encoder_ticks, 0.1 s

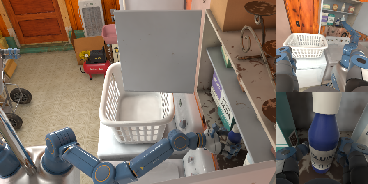R joints -36 -71 -55 72 -127 37 125, -117 -907 464, 2 -98 -18, -100 -2 0, 43, tips 0 -32 115, 15 34 117, -15 33 117. L joints 36 15 38 87 50 93 2, 404 102 583, -19 -97 -17, -97 16 18, 115, tips 0 72 116, 15 -71 117, -15 -71 117. Torso joints 335. Camera -751 -571 1332, 74 2 -67, -4 -100 -7
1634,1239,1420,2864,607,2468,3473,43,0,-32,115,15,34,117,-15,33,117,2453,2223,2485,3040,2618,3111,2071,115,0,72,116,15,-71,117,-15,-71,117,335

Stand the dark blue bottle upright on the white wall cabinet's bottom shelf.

1633,1239,1419,2862,606,2467,3473,29,0,-15,108,15,19,112,-15,18,111,2452,2223,2485,3040,2618,3111,2071,115,0,72,116,15,-71,117,-15,-71,117,335
